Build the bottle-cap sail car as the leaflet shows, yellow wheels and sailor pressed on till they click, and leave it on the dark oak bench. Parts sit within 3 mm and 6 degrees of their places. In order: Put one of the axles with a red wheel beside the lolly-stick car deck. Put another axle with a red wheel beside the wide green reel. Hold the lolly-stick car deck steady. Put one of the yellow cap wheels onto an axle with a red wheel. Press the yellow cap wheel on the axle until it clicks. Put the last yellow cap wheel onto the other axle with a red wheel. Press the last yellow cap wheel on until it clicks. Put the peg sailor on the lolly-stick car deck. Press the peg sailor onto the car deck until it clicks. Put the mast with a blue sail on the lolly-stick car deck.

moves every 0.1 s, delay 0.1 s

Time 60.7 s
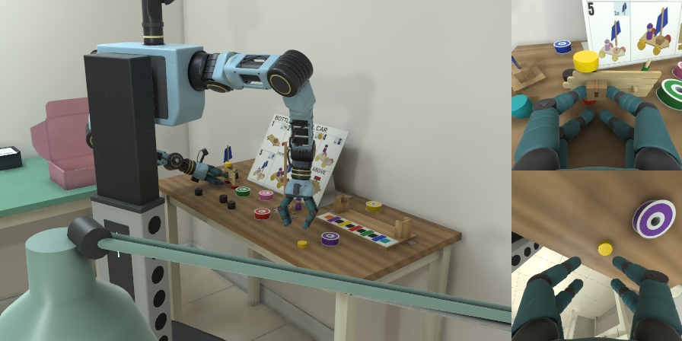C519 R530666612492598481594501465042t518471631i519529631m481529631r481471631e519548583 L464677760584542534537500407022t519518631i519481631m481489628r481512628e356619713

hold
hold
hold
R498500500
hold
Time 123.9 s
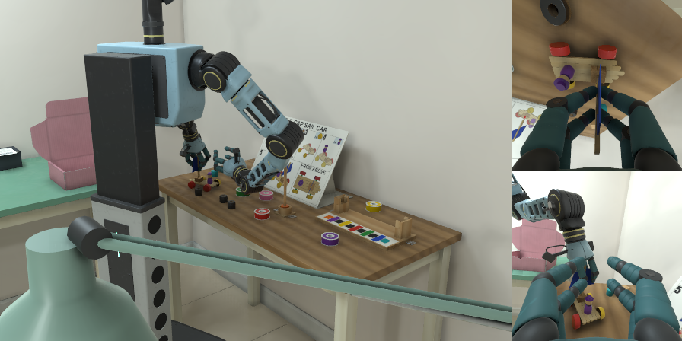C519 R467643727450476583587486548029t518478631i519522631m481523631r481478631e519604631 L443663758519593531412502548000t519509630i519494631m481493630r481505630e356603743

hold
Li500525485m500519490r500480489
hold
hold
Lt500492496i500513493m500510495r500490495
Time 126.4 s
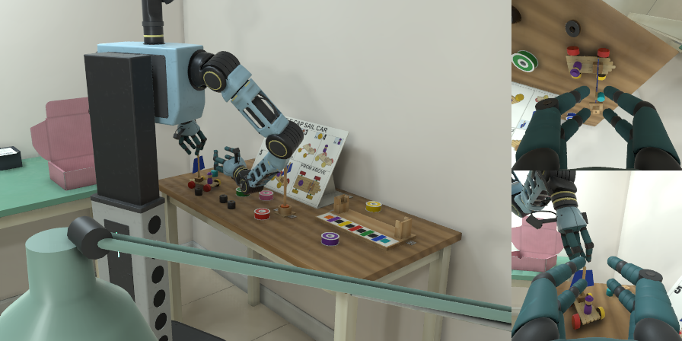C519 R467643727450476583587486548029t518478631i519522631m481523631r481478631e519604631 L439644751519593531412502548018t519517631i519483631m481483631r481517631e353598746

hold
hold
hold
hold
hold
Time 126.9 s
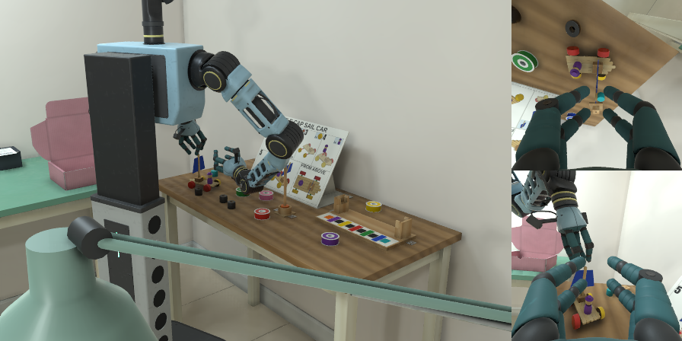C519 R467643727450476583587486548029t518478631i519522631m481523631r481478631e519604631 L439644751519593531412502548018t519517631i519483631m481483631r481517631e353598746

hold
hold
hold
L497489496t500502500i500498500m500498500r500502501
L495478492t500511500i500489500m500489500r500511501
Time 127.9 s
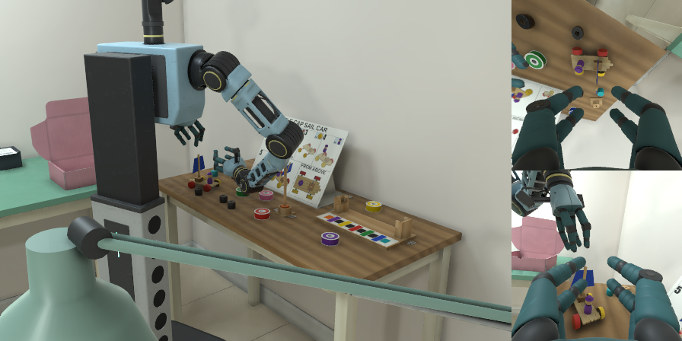C519 R467643727450476583587486548029t518478631i519522631m481523631r481478631e519604631 L437633748519593531412503548039t519528631i519472631m481473632r481528631e353597747

L498492497
hold
hold
hold
hold
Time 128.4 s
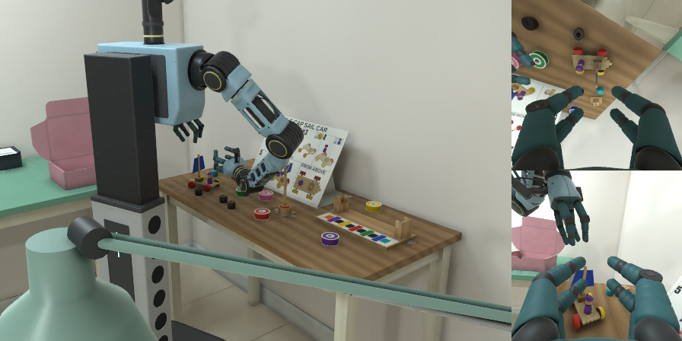C519 R467643727450476583587486548029t518478631i519522631m481523631r481478631e519604631 L436630747519593531412502548040t519528631i519472631m481472632r481528631e353596747

hold
hold
hold
hold
hold
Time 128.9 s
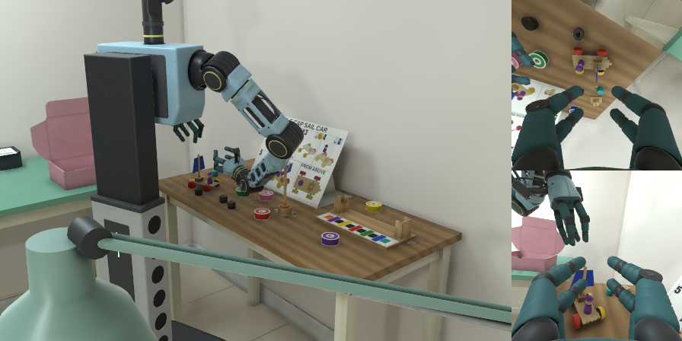C519 R467643727450476583587486548029t518478631i519522631m481523631r481478631e519604631 L436630747519593531412502548040t519528631i519472631m481472632r481528631e353596747

done
